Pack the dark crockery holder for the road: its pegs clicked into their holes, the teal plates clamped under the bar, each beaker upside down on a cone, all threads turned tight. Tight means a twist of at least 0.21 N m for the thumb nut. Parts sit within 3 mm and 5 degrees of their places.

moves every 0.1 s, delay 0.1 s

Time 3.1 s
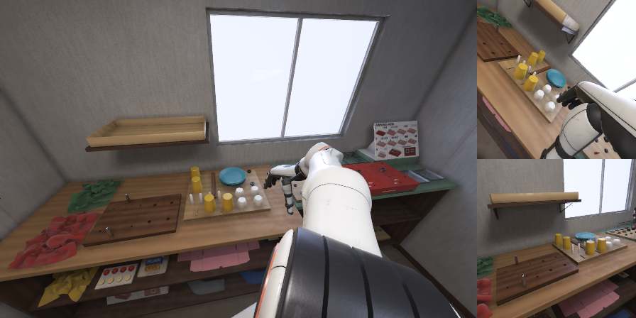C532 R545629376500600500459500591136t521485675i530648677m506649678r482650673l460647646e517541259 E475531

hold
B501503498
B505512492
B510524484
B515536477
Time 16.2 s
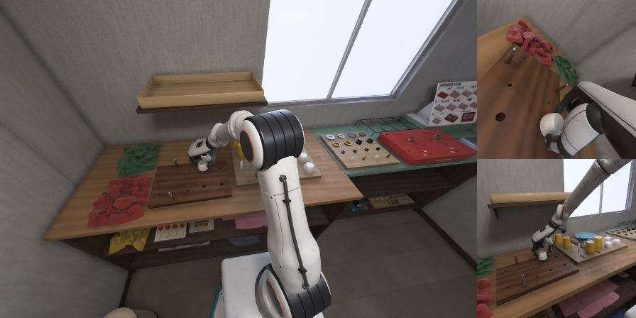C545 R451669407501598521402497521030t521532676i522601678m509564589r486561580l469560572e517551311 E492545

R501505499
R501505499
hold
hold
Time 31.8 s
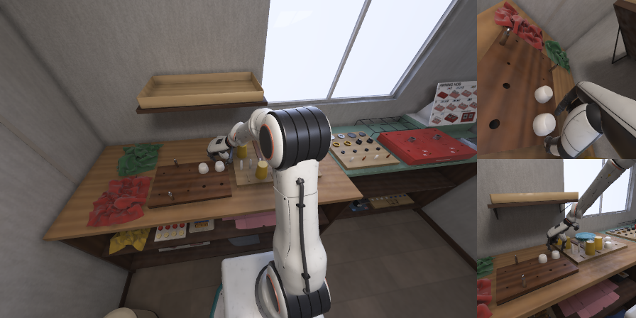C545 R478666412505597522407497537039t520525676i522606678m509564590r486561581l468559573e525547307 E492545

R540472508499501499500m500498511r500495506l501497508
R545475510m500499508r500496506l501498505
R548479510r500500505l501500504
R550483510r500501505l501500502
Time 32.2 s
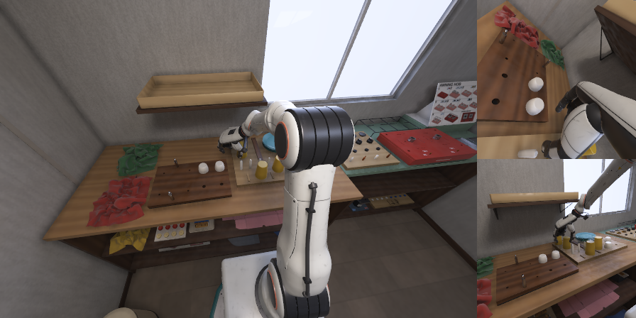C545 R495655415506597522407497538050t521517676i522616678m509561604r486556589l469557581e531544303 E492545

R550486510m500501501r500500503l501500502
R552490510r500500502
R552493509r500500502l500499501
R552496509499501499500l500499501
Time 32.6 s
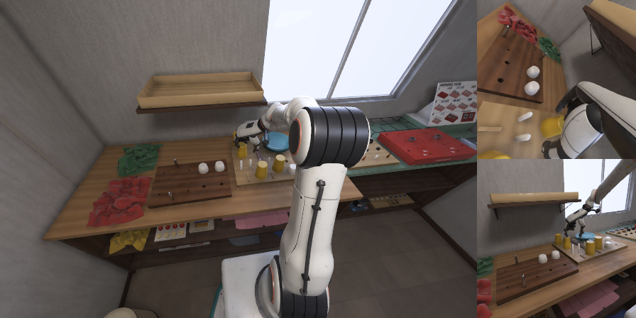C545 R517649420506597522407497538051t521517676i522616678m509562605r486557593l470557583e538545304 E492545

R552499508
R552501507
R553503506
R553505505
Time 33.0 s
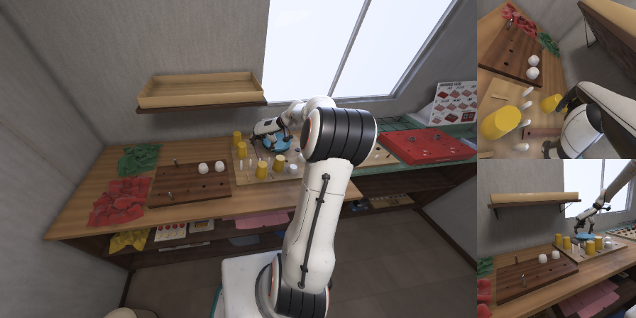C545 R539649423506598521408498538051t521517676i522616678m509562605r486557594l469556584e545547308 E492545

R552507504
R552508504
R550509503
R550511503500500500500
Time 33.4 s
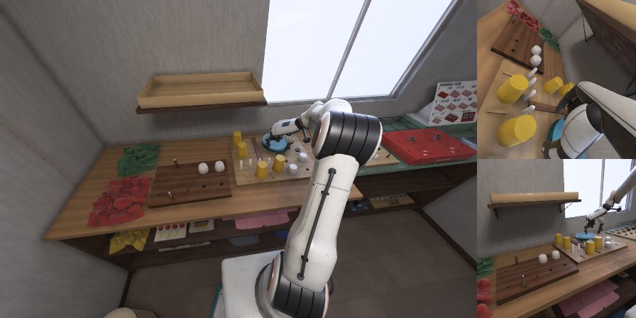C545 R562652425506598521408497538051t521517676i522616678m509562605r486557594l469556584e554553313 E492545

R550512503
R550512503
R549511503
R549512503500500500500
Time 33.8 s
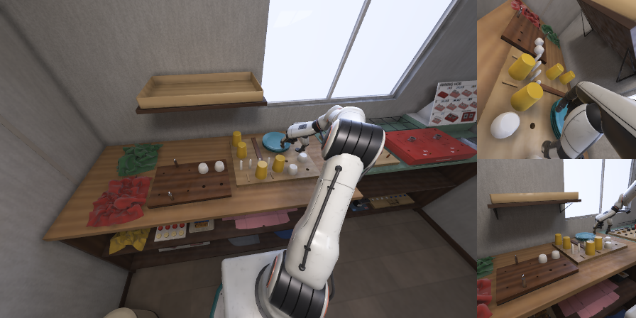C545 R584658426505598521408497538051t521517676i522616678m509562605r486557594l469556584e564561319 E492545

R546513503
R535512503500500499500
R523510502
R509505501500500499500
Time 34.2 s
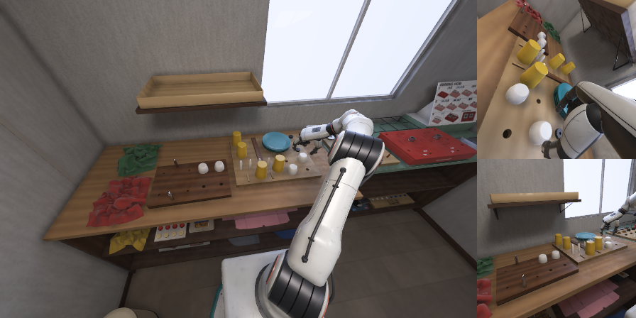C545 R602663428504598520407496538051t521517676i522616678m509562605r486557594l469556584e575573324 E492545

hold
hold
hold
hold
